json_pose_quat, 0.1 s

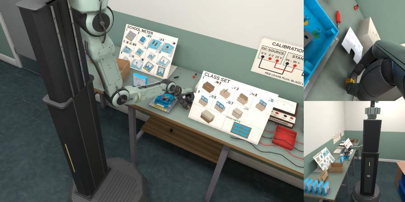R 371 458 820, 44 -4 -90, 18 98 5, 1, tips 20 40 148, 22 69 149, 8 53 82, -13 48 73. Base. Camera 626 -711 1947, -29 67 -68, 91 42 2
{"arm": {"position": [0.371, 0.458, 0.820], "rotation": [0.224, 0.094, 0.970, 0.004], "gripper": 0.001, "thumb": [0.020, 0.040, 0.148], "index": [0.022, 0.069, 0.149], "middle": [0.008, 0.053, 0.082], "ring": [-0.013, 0.048, 0.073]}, "base": [0.000, 0.000, 0.000]}

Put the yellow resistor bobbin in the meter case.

{"arm": {"position": [0.371, 0.458, 0.821], "gripper": 0.000, "thumb": [0.021, 0.055, 0.143], "index": [0.024, 0.055, 0.145], "middle": [0.008, 0.053, 0.079], "ring": [-0.013, 0.049, 0.071]}}
